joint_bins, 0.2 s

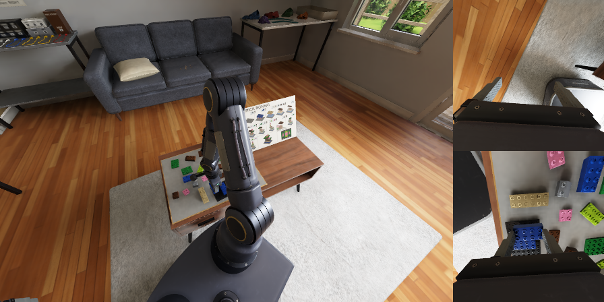R joints 7 36 -18 129 -44 12 -48, 321 -292 505, 0 0 -100, 94 -35 0, 56. L joints 27 29 -5 97 -21 46 -17, 421 438 598, 0 0 -100, 0 -100 0, 110. Torso joints 227. Base. Head -49 50. Camera 23 -57 1244, 42 -48 -77, -75 -66 0

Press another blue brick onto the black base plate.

130 131 117 135 121 115 127 108 128 128 128 128 128 128 128 255 128 128 128 128 128 128
